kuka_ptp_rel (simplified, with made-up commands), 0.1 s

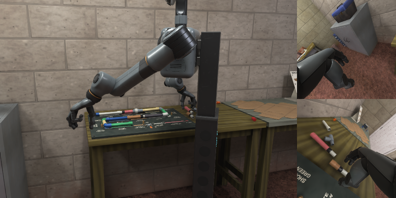R joints 39 97 -113 133 -129 68 26, 44 -380 79, -1 -1 -100, -82 -58 1, 54, tips 17 11 123, 27 82 125, 6 82 124, -13 40 67. L joints -59 82 17 128 30 -31 58, 384 456 184, 0 1 -100, -99 -14 0, 56, tips 16 -11 123, 27 -83 124, 6 -83 124, -13 -40 67. Torso joints 783. Base. Camera -177 1362 543, 28 -93 -23, -96 -28 0

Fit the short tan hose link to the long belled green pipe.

R: PTP_REL {A1 -0.68, A2 0.21, A3 -0.30, A4 -1.03, A5 0.23, A6 -1.41, A7 -0.08}
R: GRIP(54.2)
L: GRIP(56.4)
